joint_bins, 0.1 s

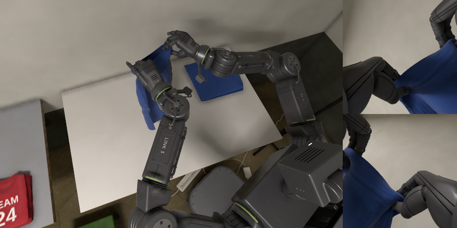R joints 108 30 -78 93 32 -50 72, 650 -15 527, 75 34 -56, 56 11 82, 1, tips 13 27 103, 18 40 105, 3 40 106, -11 38 102, -23 70 92. L joints 136 36 -108 99 41 -55 77, 631 110 544, 80 1 -60, -60 13 -79, 0, tips 14 -27 103, 18 -39 105, 3 -38 105, -10 -38 102, -24 -73 93. Torso joints 687. Base. Camera 276 303 1080, 29 -27 -92, -67 -74 1

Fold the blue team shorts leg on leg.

126 124 127 118 123 134 126 0 128 128 128 128 128 128 128 128 128 128 128 128 128 128 128 122 126 129 121 122 132 131 0 128 128 128 128 128 128 128 128 128 128 128 128 128 128 128 128 128 128 128
